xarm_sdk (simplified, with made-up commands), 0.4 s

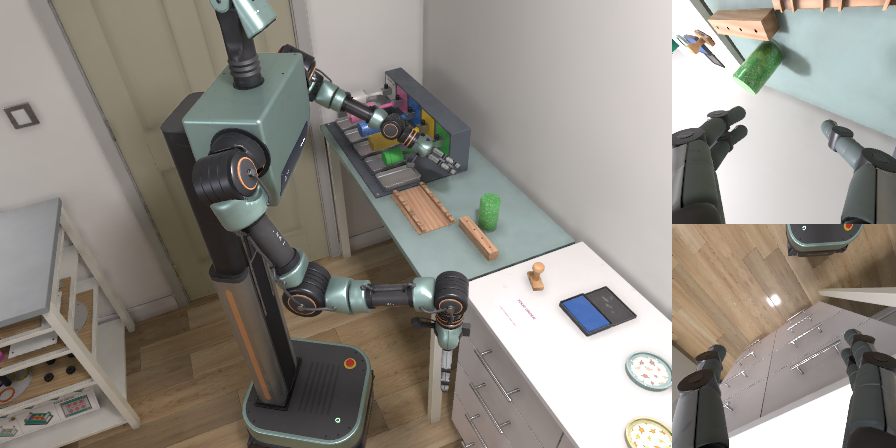R 508 -246 932, 0 0 -100, 0 100 0, 126, tips 0 -75 146, 12 74 147, -12 74 147. L 489 437 995, 84 -17 -52, -14 85 -51, 83, tips 0 51 145, 12 -50 146, -12 -49 147. Base. Camera 497 -931 1976, -22 71 -66, 97 21 -10
right.set_servo_cartesian([508.4, -245.6, 932.1, -179.9, 0.0, 180.0])
right.set_gripper_position(850)
right.move_thumb(0.0, -74.9, 145.6)
right.move_index(11.5, 73.7, 146.7)
right.move_middle(-11.5, 73.7, 146.7)
left.set_servo_cartesian([489.5, 436.8, 995.0, -135.3, 43.2, -136.5])
left.set_gripper_position(561)
left.move_thumb(0.0, 50.7, 145.0)
left.move_index(11.5, -49.8, 146.4)
left.move_middle(-11.5, -49.5, 146.6)
base.move(0.0, 0.0, 0.0)

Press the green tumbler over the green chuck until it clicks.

right.set_servo_cartesian([508.0, -245.7, 930.8, -180.0, -0.1, 180.0])
right.move_index(11.5, 73.6, 146.8)
right.move_middle(-11.5, 73.6, 146.8)
left.set_servo_cartesian([529.9, 421.2, 995.3, -142.8, 27.8, -134.1])
left.set_gripper_position(564)
left.move_index(11.5, -50.1, 146.4)
left.move_middle(-11.5, -49.8, 146.6)
base.move(-0.1, -0.1, 0.0)
